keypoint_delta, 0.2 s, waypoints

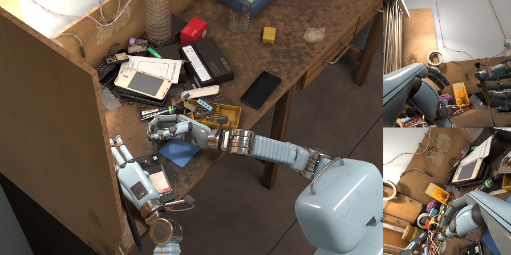R -100 1288 975, -87 -5 -50, -49 29 82, 5, tips 18 76 127, 24 94 124, 7 100 128, -11 108 123, -28 111 106. L -161 1323 919, -11 59 80, 60 68 -43, 108, tips 15 -30 126, 25 -155 128, 6 -155 127, -9 -63 72, -21 -61 62. Camera 2145, 0 79 61, 100 0 0

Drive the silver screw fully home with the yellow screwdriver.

R510504476473500550485497546t501507498i499492497m501500500r500500500l500499500 L500501501499501499499501499t499502500r500500500l501500500
